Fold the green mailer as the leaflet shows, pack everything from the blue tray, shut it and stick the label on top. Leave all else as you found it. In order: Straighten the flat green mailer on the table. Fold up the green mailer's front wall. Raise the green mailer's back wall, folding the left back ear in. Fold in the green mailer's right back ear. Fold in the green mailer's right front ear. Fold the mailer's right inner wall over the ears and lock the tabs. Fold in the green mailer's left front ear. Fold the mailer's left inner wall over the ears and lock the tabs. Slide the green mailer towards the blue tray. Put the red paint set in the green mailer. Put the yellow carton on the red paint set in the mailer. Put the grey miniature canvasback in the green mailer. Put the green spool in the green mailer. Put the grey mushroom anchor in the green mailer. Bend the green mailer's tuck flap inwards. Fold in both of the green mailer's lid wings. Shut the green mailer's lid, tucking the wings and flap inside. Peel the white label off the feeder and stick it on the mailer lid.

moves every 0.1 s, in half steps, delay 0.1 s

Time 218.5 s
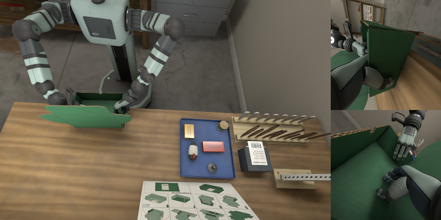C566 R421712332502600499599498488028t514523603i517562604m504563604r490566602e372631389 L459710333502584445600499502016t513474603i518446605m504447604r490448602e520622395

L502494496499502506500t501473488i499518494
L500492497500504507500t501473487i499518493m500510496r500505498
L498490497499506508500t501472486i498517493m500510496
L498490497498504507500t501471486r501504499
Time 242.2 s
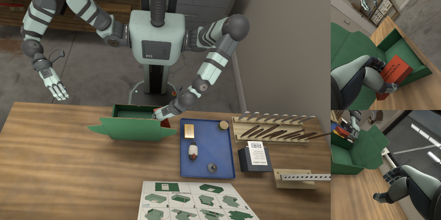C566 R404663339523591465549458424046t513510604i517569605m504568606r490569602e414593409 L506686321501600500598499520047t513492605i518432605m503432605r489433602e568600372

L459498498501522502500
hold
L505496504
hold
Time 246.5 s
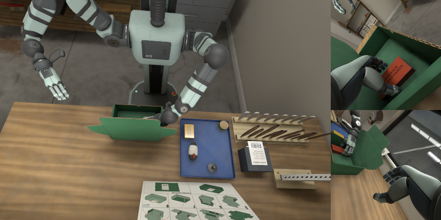C566 R405663339523591465549458424046t513510604i517569605m504568606r490569602e414592409 L494708320500600500600500497064t513499605i518423605m503423606r490423602e556616356

L502410503
L502406503
L501426502
L501464502
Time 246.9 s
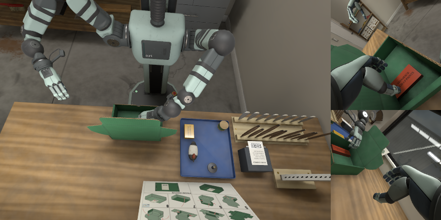C566 R405663339523591465549458424046t513510604i517569605m504568606r490569602e414593409 L494689320500600500600500497063t513499605i518423605m503423606r490423602e559607363

hold
hold
hold
L557496500t500504500i500496500m500496500r500495500
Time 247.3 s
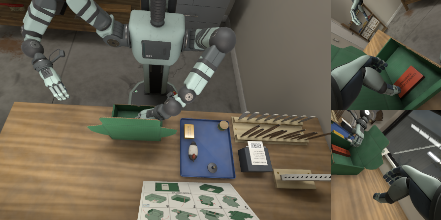C566 R405663339523591465549458424046t513510604i517569605m504568606r490569602e414593409 L494687319500600500600500497063t513499605i518423605m503423606r490423602e560605365

L613494499t500508500i500492500m500492500r500492500
L637494501i500493500
L636496499r500496500
L634496496500502500500
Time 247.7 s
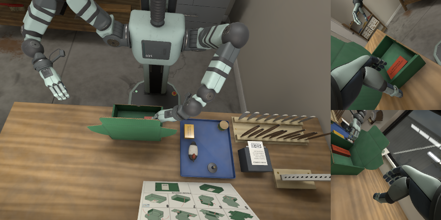C566 R405663339523591465549458424046t513510604i517569605m504568606r490569602e414592409 L516686319500600500600500497078t513506605i518415605m503416606r489416602e571603369

L630500494
L618516485
R501498502 L601530475
L561526482
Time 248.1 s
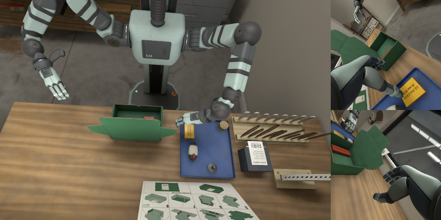C566 R405663339523591465549458424046t513510604i517569605m504568606r490569602e414593409 L543688316499600500600501497079t513506604i518415605m503415606r489415602e584605373

L521510495
L501498502
hold
hold
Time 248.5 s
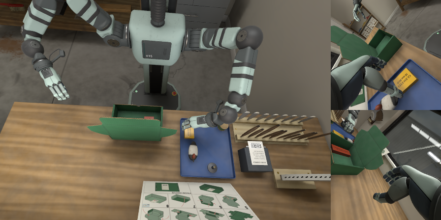C566 R405663339523591465549458424046t513510604i517569605m504568606r490569602e414593409 L548690314500600500600500496079t513506604i518415605m503415606r489415602e586608372

hold
L501538502t500497500i500504500m500503500r500503500e504518485
L500572503t500495500i500505500m500504500r500505500e501532472
L498582504i500505500m500504500r500505500e498536467
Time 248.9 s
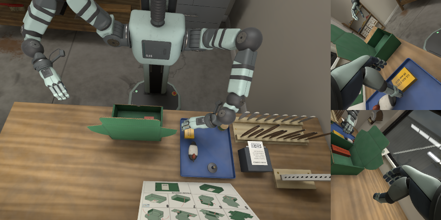C566 R405663339523591465549458424046t513510604i517569605m504568606r490569602e414593409 L548696315500600500600500497075t513505605i518417605m503416606r489416602e587609371

L500572503t500496500i500505500m500504500r500505500
L501556504t500496500i500505500m500504500r500505500
L501540504t500496500i500505500m500505500r500505500
L500520503t500496500i500505500m500505500r500505500
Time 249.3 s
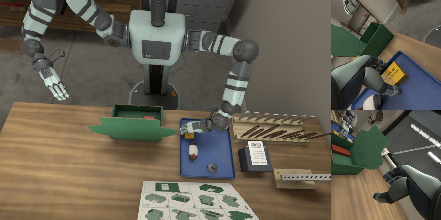C566 R405663339523591465549458424046t513510604i517569605m504568606r490569602e414593409 L548710315500600500600500497064t513499605i518424605m503423605r490423602e586616364

Lt500496500i500505500m500504500r500505500
L498502501t500496500i500505500m500505500r500505500
Lt500496500i500505500m500505500r500505500
Lt500496500i500505500m500505500r500505500
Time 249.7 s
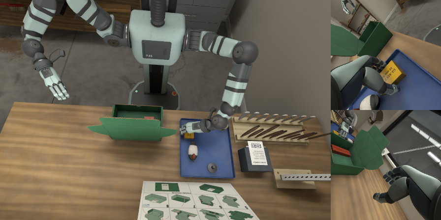C566 R405663339523591465549458424046t513510604i517569605m504568606r490569602e414593409 L548711315499600500600501496053t513495605i518430605m503429605r490429602e586618363

Lt500496500i500505500m500505500r500505500
Lt500496500i500505500m500505500r500505500
Li500502500m500501500r500505500
Lt500489499i500505499m500502499r500501500
Lt500480498i500509499m500503499r500502500
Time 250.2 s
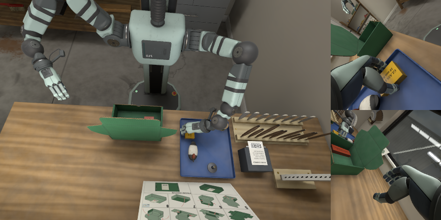C566 R405663339523591465549458424046t513510604i517569605m504568606r490569602e414593409 L547712315500600500600500497047t513493605i518434605m503433605r490434602e586618363

L502494503t501478497i500510498m500504499
L501468502t501478497i500512498m500506499
L501436502m500507499r500503499
L500410503
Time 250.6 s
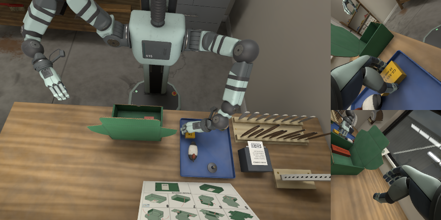C566 R405663339523591465549458424046t513510604i517569605m504568606r490569602e414593409 L548707315500600500600500497045t513491605i518434605m503434605r489433602e586616364

L494402505
L459422505
L423452507
L392476508500498500500
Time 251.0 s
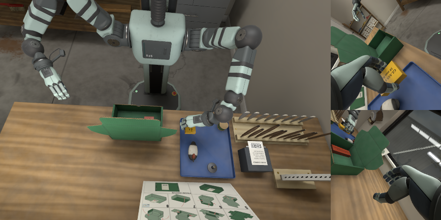C566 R405663339523591465549458424046t513510604i517569605m504568606r490569602e414593409 L542690315500600500600500497045t513491605i518434605m503434605r489434602e585607372

L373488509
L368492513
L369492515
L371492513
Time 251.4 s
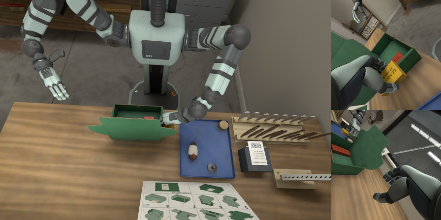C566 R405663339523591465549458424046t513510604i517569605m504568606r490569602e414593409 L514687317500600500600500497045t514491605i518434605m503434605r489434602e573605369

L378494513
L424496509
L475496503
Lt499478496i499512498
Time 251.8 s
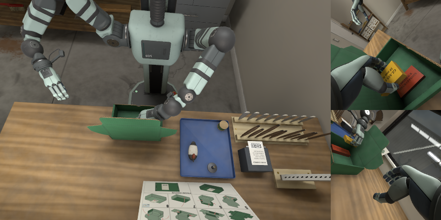C566 R404663339523591465549458424046t513510604i517569605m504568606r490569602e414593409 L494686319500600500600500497045t513491605i518434605m503434605r489434602e559605365

L507498502
hold
hold
R498500501
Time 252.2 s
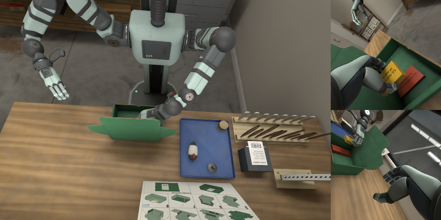C566 R405663339523591465549458424046t513510604i517569605m504568606r490569602e414592409 L494686319500600500600500498044t513491604i517434605m503434605r489434602e559605365

R500500503
hold
hold
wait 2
L501530502e501518484
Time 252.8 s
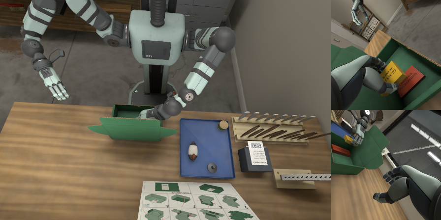C566 R404663339523591465549458424046t513510604i517569605m504568606r490569602e414593409 L494686319500600500600500497044t513491604i517434605m503434605r489434602e559605365

L501560502
L503572500
L503566500
L502554503
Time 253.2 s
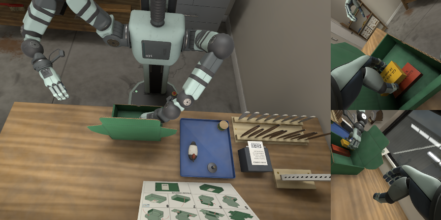C566 R404663339523591465549458424046t513510604i517569605m504568606r490569602e414593409 L494697319500600500600500497044t513491604i517434605m503434605r489434602e558610361

L502538503
L502520503
L501506502
hold
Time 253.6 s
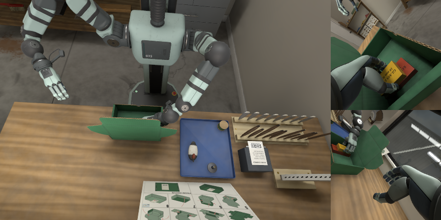C566 R404663339523591465549458424046t513510604i517569605m504568606r490569602e414593409 L494706319500600500600500497044t513491604i517434605m503434605r489434602e557614358

hold
hold
hold
R504496502
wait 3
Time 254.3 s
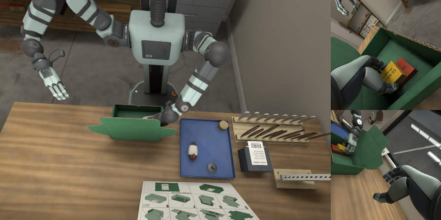C566 R405663339523591465549458424046t513510604i517569605m504568606r490569602e414593409 L494706319500600500600500497044t513491604i517434605m503434605r489434602e557614357

Lt500484498i500509499m500505499
Lt500495500i500503500m500502500r500501500
Lt500501500i500499500m500499500r500499500
hold
Li500499500m500499500r500499500
Lt499500500i500499500m500499500r500498500
Lt500502500i500497500m500497500r500497500
Lt500506500i500492500m500493500r500493500
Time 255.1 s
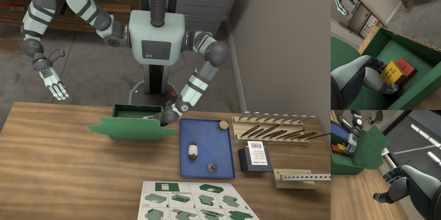C566 R405663339523591465549458424046t513510604i517569605m504568606r490569602e414593409 L494706319500600500600500497049t513493604i517432605m503432605r489432602e557614358

Lm500493500r500493500
Lt500503500r500494500
L501494502
L502472503t500499500
